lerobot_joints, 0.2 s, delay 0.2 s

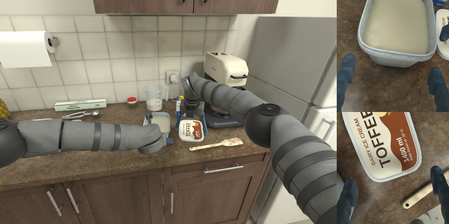R joints 95 8 -107 32 -109 92 -163, 770 -175 65, 18 -7 -98, -36 -93 0, 124. L joints 95 15 -110 89 -158 71 -110, 712 -5 55, 75 -8 -66, -11 -99 0, 124. Camera 110 -8 543, 87 -8 -49, -9 -100 0
{"right_j1.pos": 94.8, "right_j2.pos": 7.6, "right_j3.pos": -107.0, "right_j4.pos": 31.9, "right_j5.pos": -109.1, "right_j6.pos": 92.4, "right_j7.pos": -162.5, "right_grip.pos": 100, "left_j1.pos": 94.6, "left_j2.pos": 14.9, "left_j3.pos": -110.2, "left_j4.pos": 89.2, "left_j5.pos": -157.7, "left_j6.pos": 71.1, "left_j7.pos": -109.8, "left_grip.pos": 100}

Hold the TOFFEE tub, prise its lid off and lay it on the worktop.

{"right_j1.pos": 103.1, "right_j2.pos": 13.4, "right_j3.pos": -104.6, "right_j4.pos": 43.7, "right_j5.pos": -112.8, "right_j6.pos": 101.5, "right_j7.pos": -161.4, "right_grip.pos": 100, "left_j1.pos": 103.9, "left_j2.pos": 17.5, "left_j3.pos": -108.1, "left_j4.pos": 97.1, "left_j5.pos": -151.2, "left_j6.pos": 77.0, "left_j7.pos": -113.2, "left_grip.pos": 100}
